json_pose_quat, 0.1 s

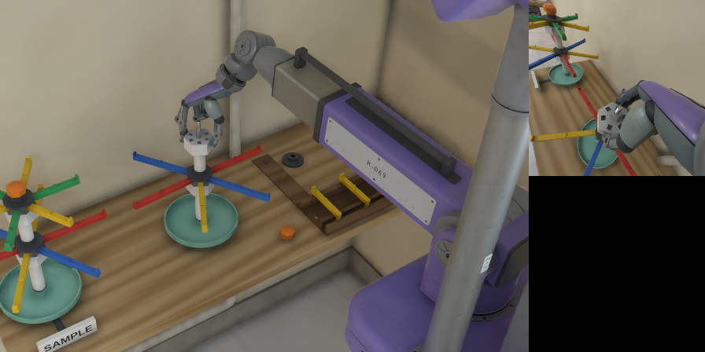R 665 175 259, -29 22 -93, 82 56 -12, 51, tips 15 14 122, 24 79 123, 6 79 123, -8 29 64, -17 31 57. Base. Camera -457 808 1297, 61 -44 -66, -56 -83 3
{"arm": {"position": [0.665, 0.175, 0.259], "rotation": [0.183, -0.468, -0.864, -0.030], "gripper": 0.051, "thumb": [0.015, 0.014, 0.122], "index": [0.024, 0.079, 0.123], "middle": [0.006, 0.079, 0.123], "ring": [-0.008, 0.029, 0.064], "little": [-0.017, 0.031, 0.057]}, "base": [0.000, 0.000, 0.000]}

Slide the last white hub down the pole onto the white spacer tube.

{"arm": {"rotation": [0.187, -0.468, -0.863, -0.033], "thumb": [0.015, 0.013, 0.122], "index": [0.024, 0.080, 0.123], "middle": [0.006, 0.080, 0.123], "ring": [-0.009, 0.029, 0.064], "little": [-0.018, 0.031, 0.057]}}
